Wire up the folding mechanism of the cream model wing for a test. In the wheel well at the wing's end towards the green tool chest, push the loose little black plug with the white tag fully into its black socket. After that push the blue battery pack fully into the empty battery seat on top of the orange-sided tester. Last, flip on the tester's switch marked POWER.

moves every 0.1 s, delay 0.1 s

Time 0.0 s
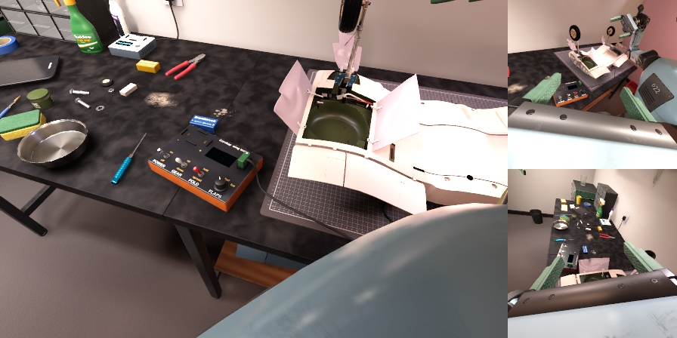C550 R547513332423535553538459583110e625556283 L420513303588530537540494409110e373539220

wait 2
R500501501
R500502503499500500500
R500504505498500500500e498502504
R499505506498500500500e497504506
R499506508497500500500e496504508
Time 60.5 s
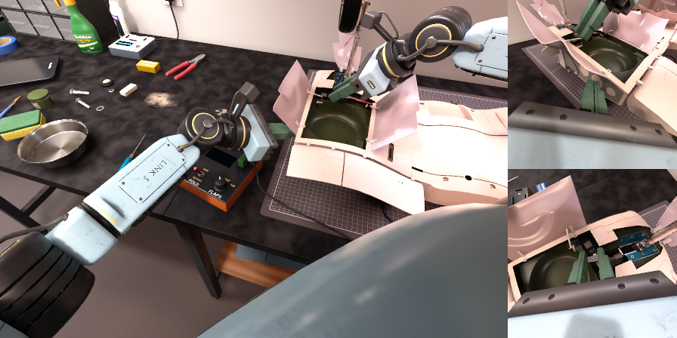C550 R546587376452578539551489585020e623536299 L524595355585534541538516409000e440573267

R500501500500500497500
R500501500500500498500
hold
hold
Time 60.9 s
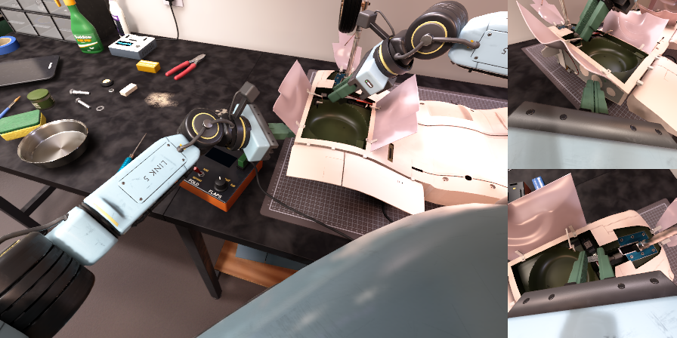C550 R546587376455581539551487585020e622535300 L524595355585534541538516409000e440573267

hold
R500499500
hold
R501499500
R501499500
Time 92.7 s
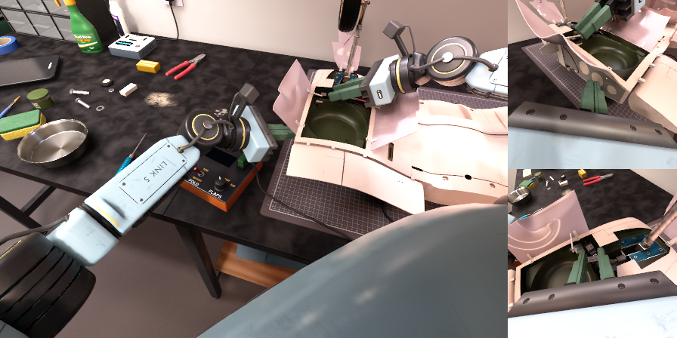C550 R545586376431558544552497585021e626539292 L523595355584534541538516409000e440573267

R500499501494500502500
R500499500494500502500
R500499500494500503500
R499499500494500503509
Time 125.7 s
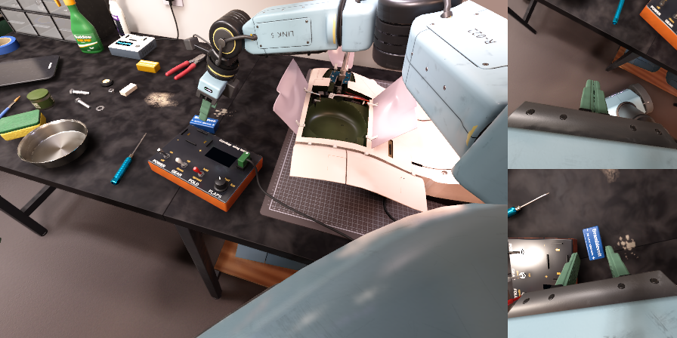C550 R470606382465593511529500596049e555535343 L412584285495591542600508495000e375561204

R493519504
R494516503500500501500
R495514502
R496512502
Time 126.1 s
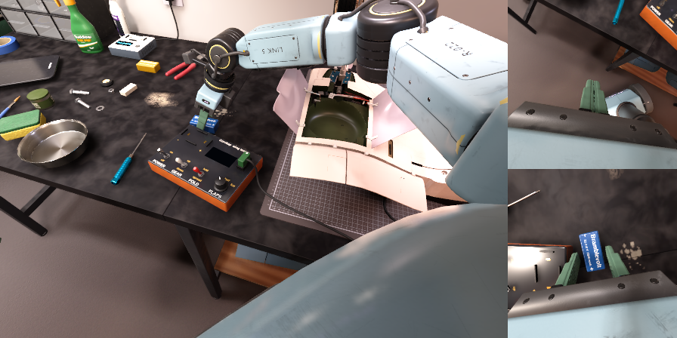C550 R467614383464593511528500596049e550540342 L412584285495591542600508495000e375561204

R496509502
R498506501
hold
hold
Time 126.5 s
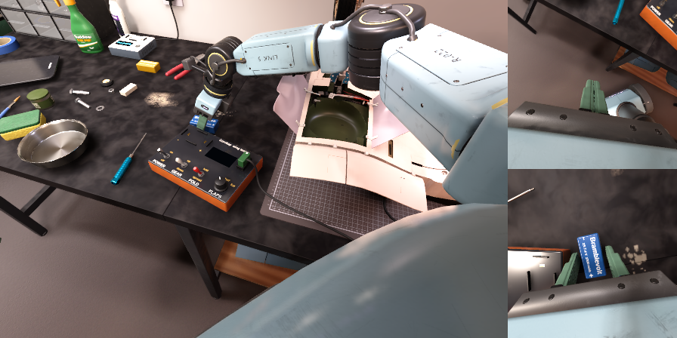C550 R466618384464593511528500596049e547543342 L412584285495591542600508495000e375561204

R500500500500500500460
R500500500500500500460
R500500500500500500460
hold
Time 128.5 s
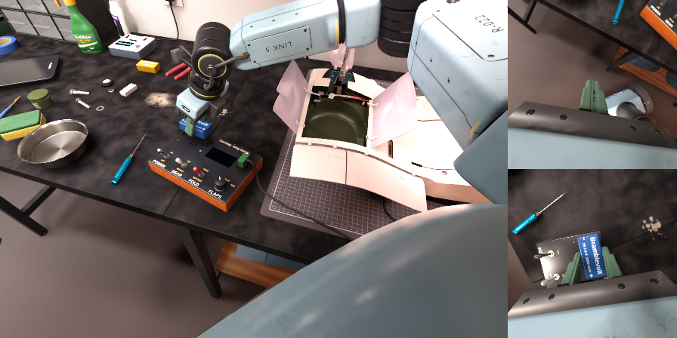C550 R465604364467592519549499587035e554530343 L412584285495591542600508495000e375561204

R500507499
hold
hold
hold
R500501500
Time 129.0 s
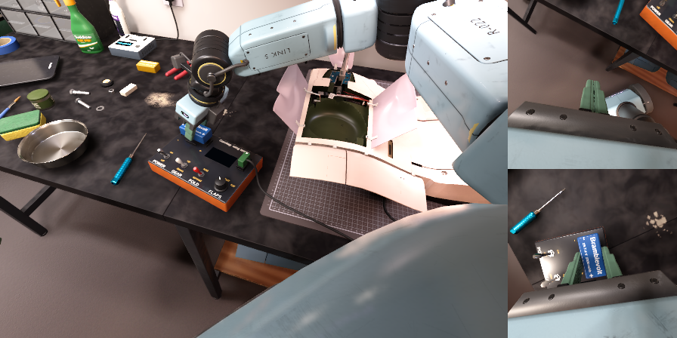C550 R465606363467593519550500587035e554531343 L412584285495591542600508495000e375561204

R499502499
R499503499
R499504499
R500505500
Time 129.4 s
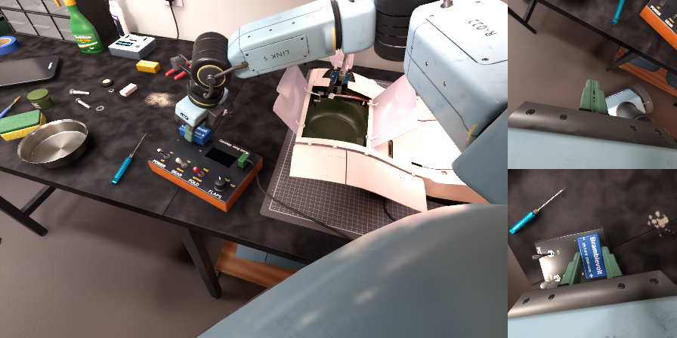C550 R464607363468593519550500587035e553532343 L412584285495591542600508495000e375561204

R500504500
R500500500
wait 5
R500501500
R500503500
R500505500
R500506500
R500508500
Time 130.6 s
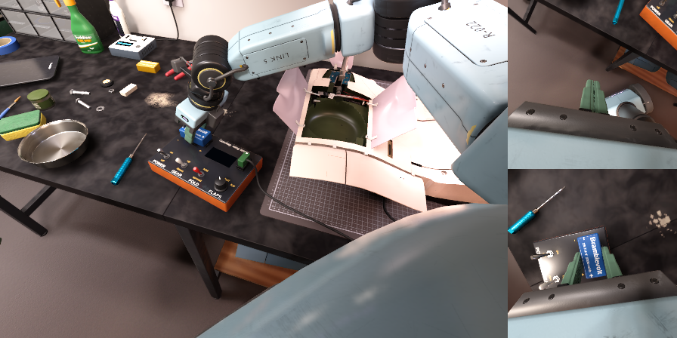C550 R464608363467592519550500587035e553533343 L411584285495591542600508495000e375561204

R500510500
R500511500
R500513500
R500515501
R500516501
hold
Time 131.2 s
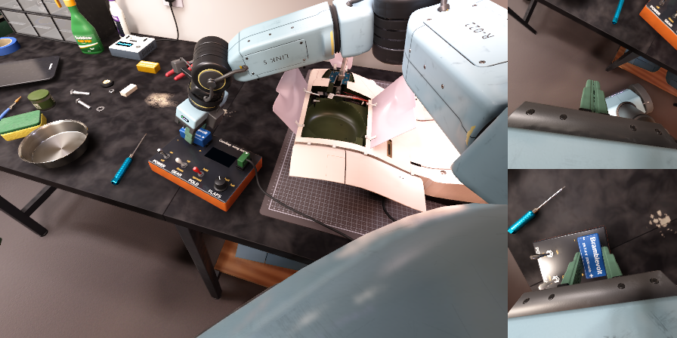C550 R464608363467592519550500587035e553533343 L411584285495591542600508495000e375562205

hold
R500517500
R501518500
R501520500
R502521500
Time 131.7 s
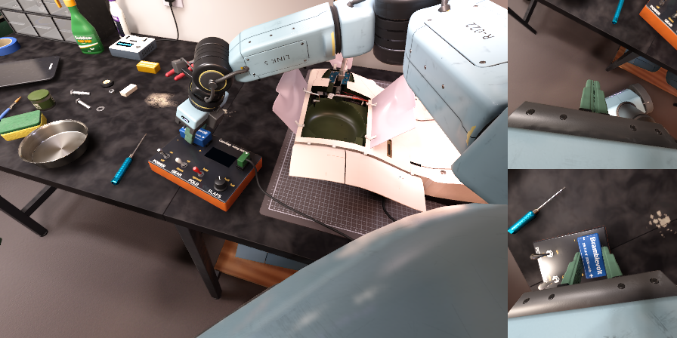C550 R464608364466592520550500587035e553533343 L411584285495590542600508495000e375562205

R502523500
R503524499
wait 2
R503525499
R503526499498499497500
R503527499
R502528499498499496500
hold
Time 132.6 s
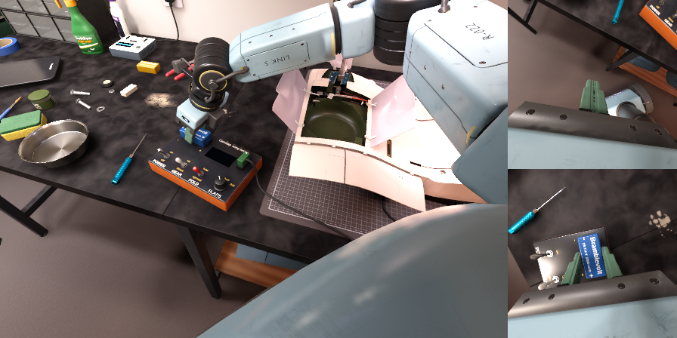C550 R464608364466592520550500587035e553533344 L411584285495590542600508495000e375562205

hold
R502523500
R502519500
R501514500499499498500
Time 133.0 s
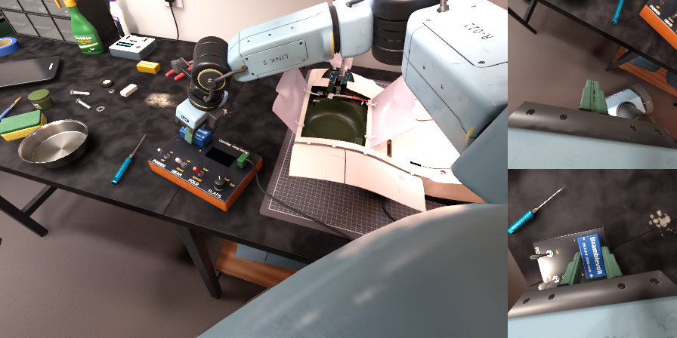C550 R464608364467593519550499587035e553533344 L411584285495590542600508495000e375562205

R501509500
R500504500
R500500500
R500499500500500500500
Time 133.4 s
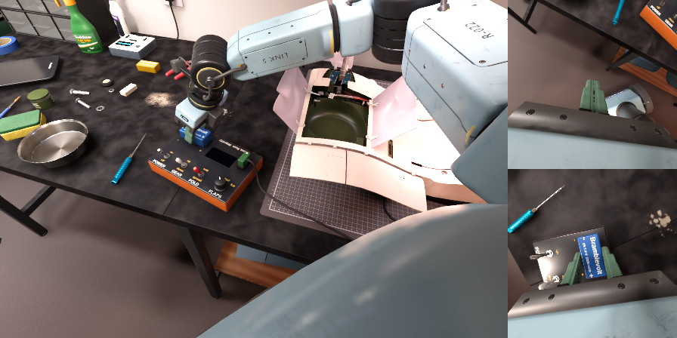C550 R464608363468593519549499587035e553533343 L412584285495591542600508495000e375561204

R500500500500500500510
R500500500500500500508
hold
hold
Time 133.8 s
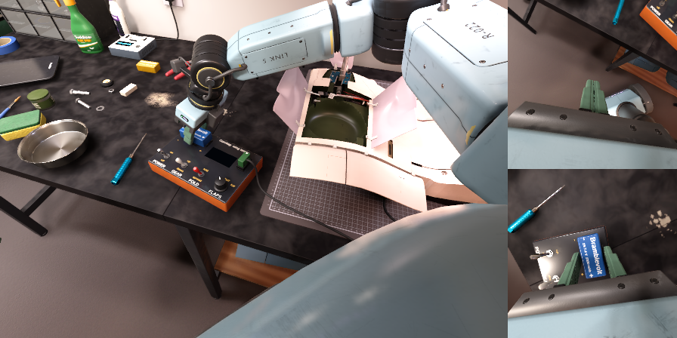C550 R464608363468593519549499587043e553533343 L412584285495591542600508495000e375561204

R500499500
R499497501
R498495501
hold
hold
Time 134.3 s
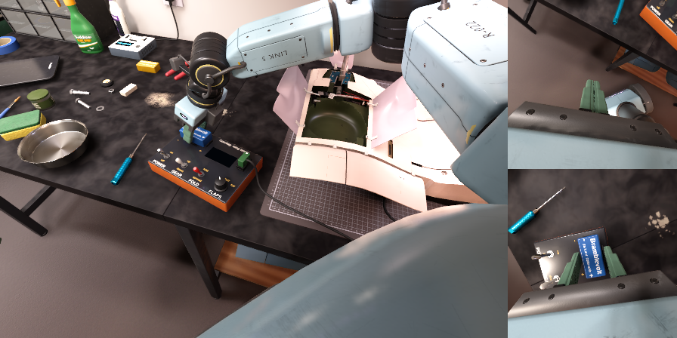C550 R464607363468593519549499587043e553532343 L412584285495591542600508495000e375561204

R500500500500500500460
R500500500500500500460
R500500500500500500461
hold
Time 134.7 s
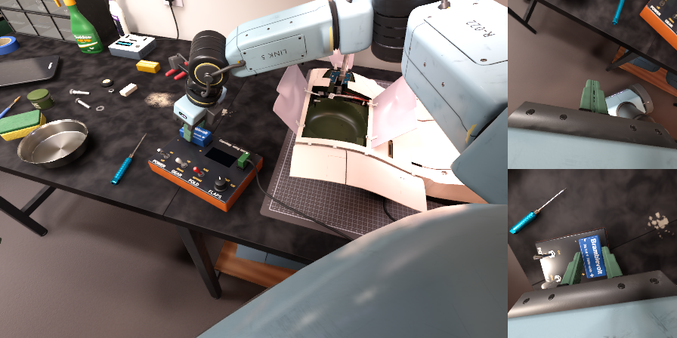C550 R464606363468593519549499587036e553532343 L412584285495591542600508495000e375561204

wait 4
R500499500
hold
R500498500
R500497500
hold
hold
R500498500
R500499500500500500510
R500500500500500500508
R501501500
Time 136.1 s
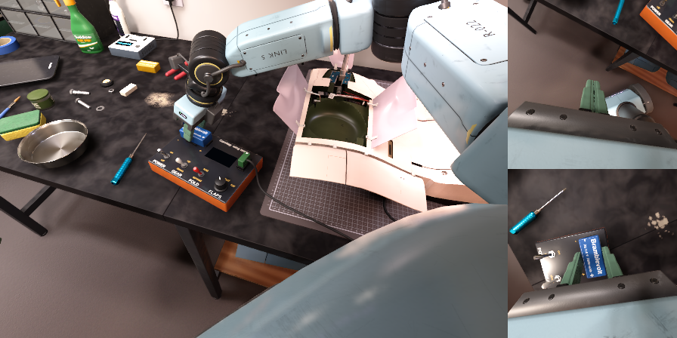C550 R464606363468593519549499587037e553532343 L412584285495591542600508495000e375561204

hold
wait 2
R500500500
R500494500
R500486499
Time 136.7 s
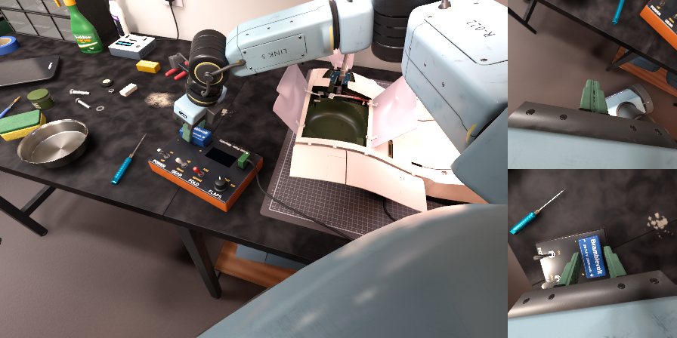C550 R464606363468593519549499587043e553532343 L412584285495591542600508495000e375561204

R498478496501500499500
R495476493503500497500e494482499
R487486485506501493500
R481498476508502490477
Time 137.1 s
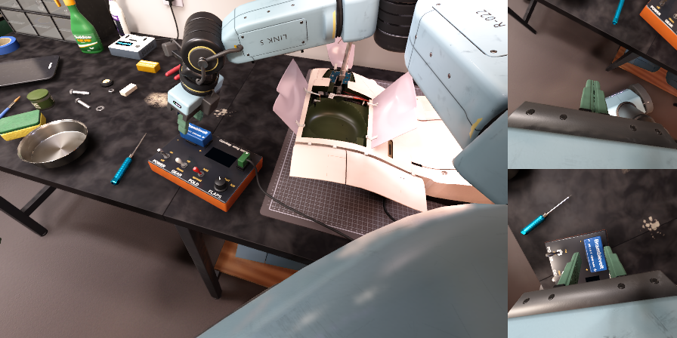C550 R463599362469593520549498587043e552527343 L411584285495591542600508495000e375562204

R477504472510502488500
R477505472511502487500
R479505475510501488500
R483503478508501490500
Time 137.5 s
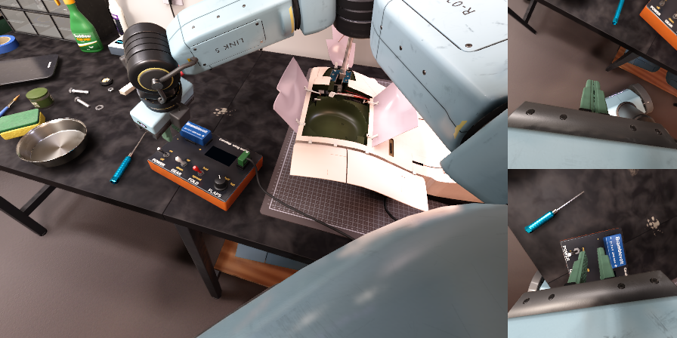C550 R454597351486593534549476584020e533522340 L412583285495591542600508495000e375561204

R488502484506501493500
R492501490504501496500
hold
R499501499
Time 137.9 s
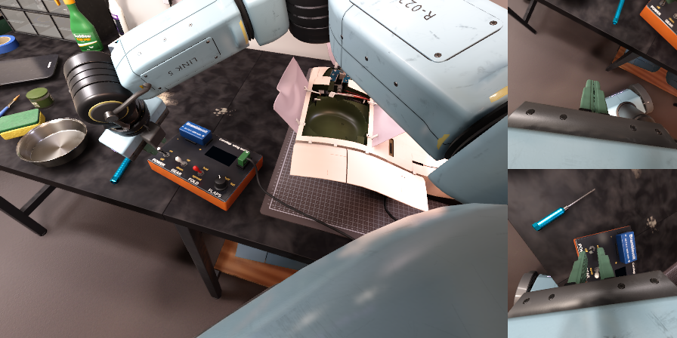C550 R449598344496590543547464580020e519522336 L412583285495591542600508495000e375561204

hold
hold
R501504501
R501508503500500499500
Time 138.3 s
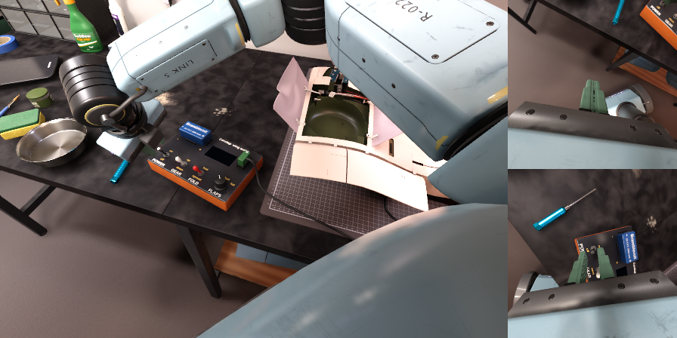C550 R448598344497590544547463580020e519522335 L412583285495591542600508495000e375561204

R502512505
R501512505
R502511504500499500500
R501509503
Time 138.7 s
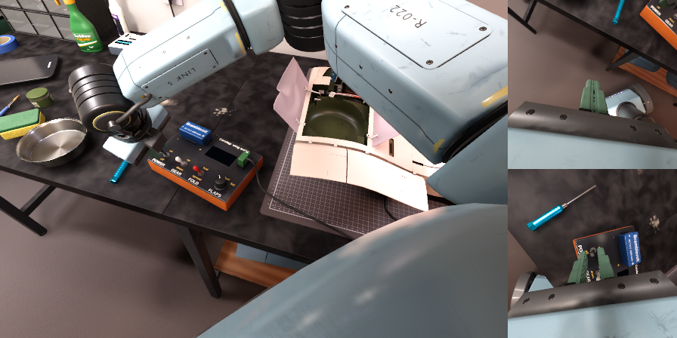C550 R449603345498590544547462580020e519525336 L412583285495591542600508495000e375561204

R501505502
hold
hold
R500500500500500500480
hold
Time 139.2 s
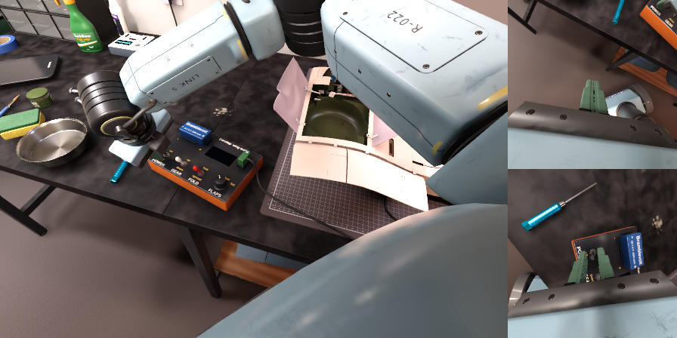C550 R449605346497590544546463580020e519526336 L412583285495591542600508495000e375561204

hold
hold
hold
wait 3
R500500500494500503500
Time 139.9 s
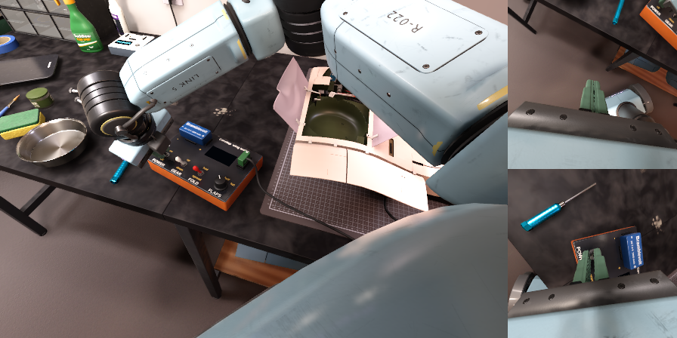C550 R449605346497590544546462580009e519526336 L412583285495591542600508495000e375561204

R500499501488500507500
R501499501486500509500
R501499501486500509500
R501499501486500508500
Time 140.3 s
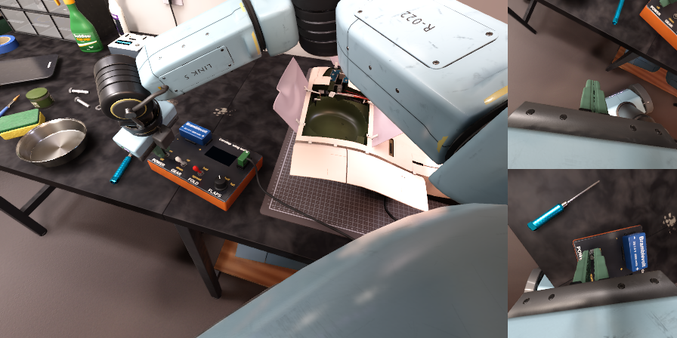C550 R449605346490595531548478585009e526527338 L411583285495591542600508495000e375561204

R501500502486500508500
R501500502486501508500
R501500502487501508500
R501500502487501508500
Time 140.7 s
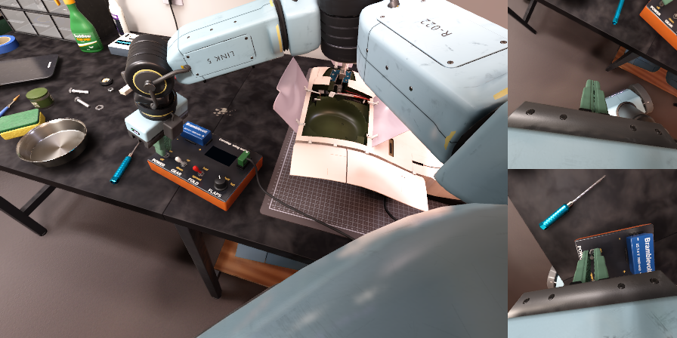C550 R450605347478597510550502587009e535532341 L412583285495591542600508495000e375561204

R501500502487500508500
R501500503486500508500
R501500503488500508500
R500500503493501505500
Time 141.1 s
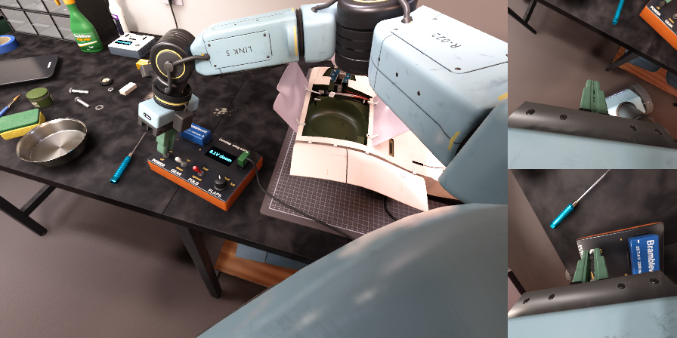C550 R450605348467594489548527584009e542538342 L412583285495591542600508495000e375561204

R500499502
hold
hold
R500500500500500500500
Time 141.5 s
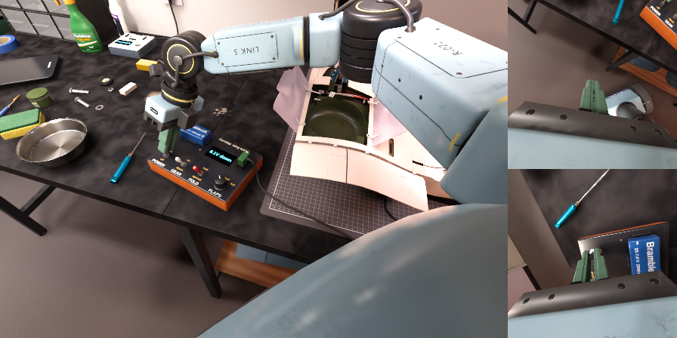C550 R450605348462591483547535581009e544540342 L412583285495591542600508495000e375561204

hold
hold
hold
R500500500500500500512
hold
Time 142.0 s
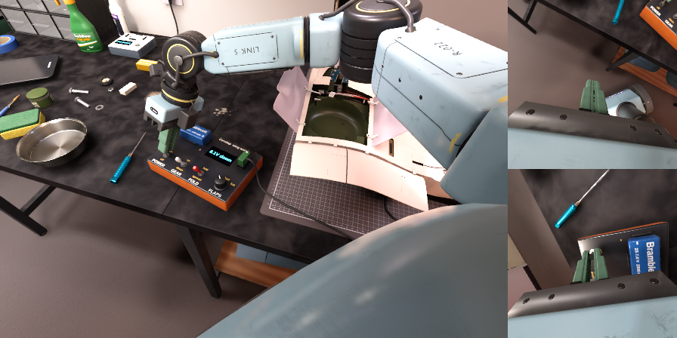C550 R450605348462591483546535581009e544540342 L412583285495591542600508495000e375561204

hold
hold
hold
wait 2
R501495502501500499500
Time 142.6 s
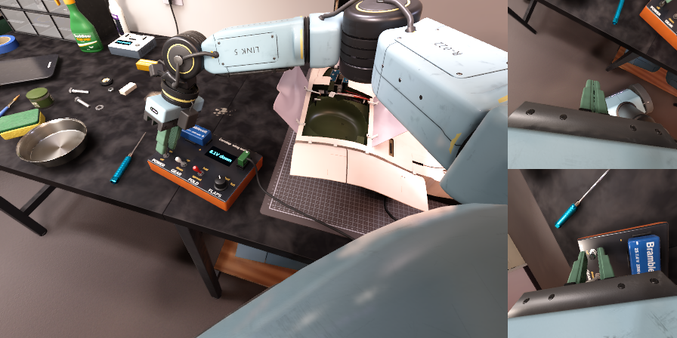C550 R450605348462591483546535581021e544540342 L412583285495591542600508495000e375561204

R502488504
R504480504
R506475503
R508468499
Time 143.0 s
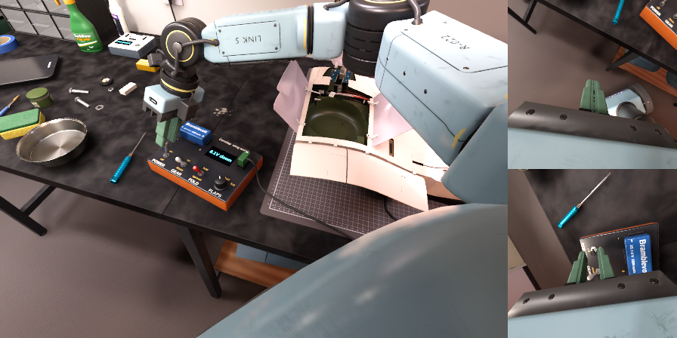C550 R451601349463591483547534582021e545538342 L412583285495591542600508495000e375561204

R511464493500500500540
R511464490
R511468491
R507476494
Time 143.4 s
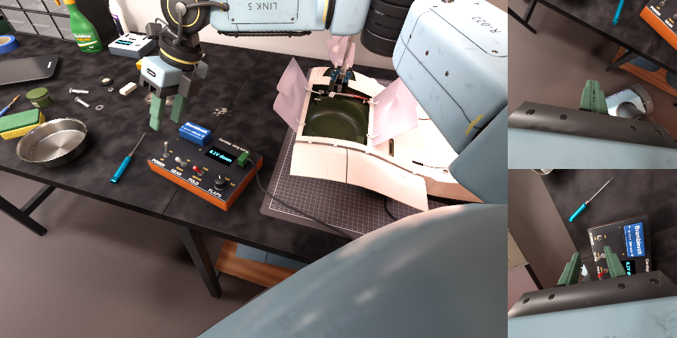C550 R456584347463591484547534582051e550531343 L412583285495591542600508495000e375561204

R505484496
R503492497
R501497499
hold
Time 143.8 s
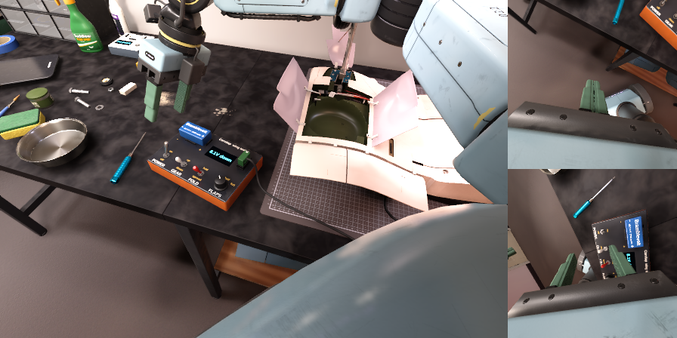C550 R458578345463591484547534582061e553527343 L412583285495591542600508495000e375561204

hold
L500500500500500500540
L500500500500500500540
L500500500500500500540
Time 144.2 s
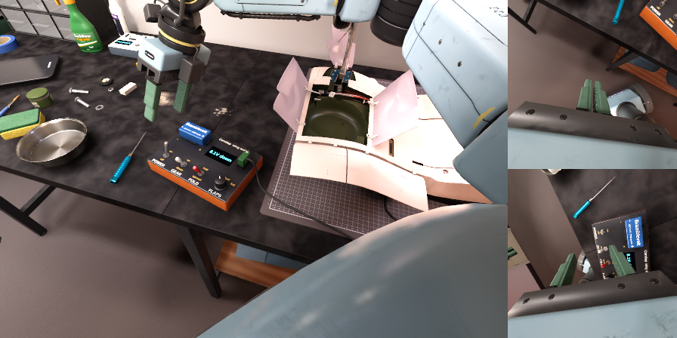C550 R458578346463591484547534582061e553527343 L412583285495591542600508495006e375561204

L500500500500500500540
hold
hold
hold
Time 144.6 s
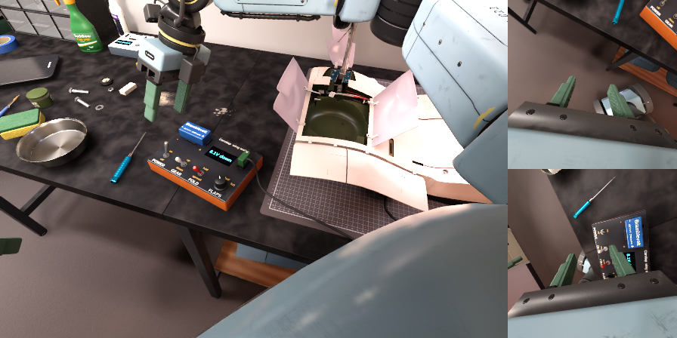C550 R458578346463591484547534582061e553527343 L412583285495591542600508495060e375561204

hold
hold
hold
hold
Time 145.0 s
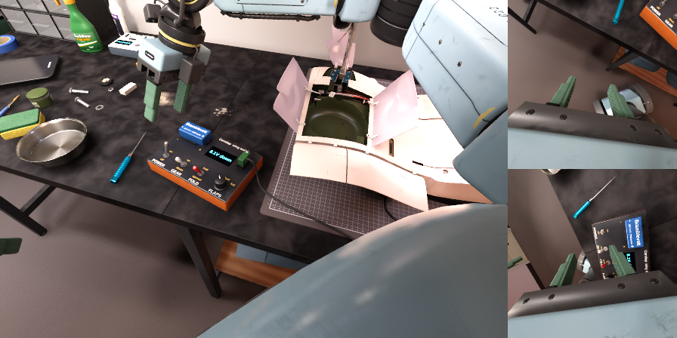C550 R458578346463591483547534582061e553527343 L412583285495591542600508495060e375561204

hold
hold
hold
hold
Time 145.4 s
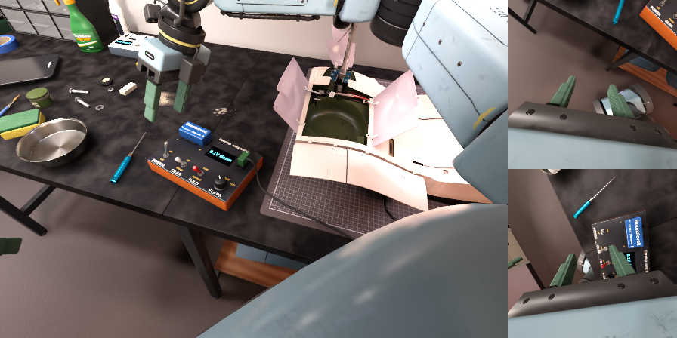C550 R458578346463591483547534582061e553527343 L412583285495591542600508495060e375561204

done
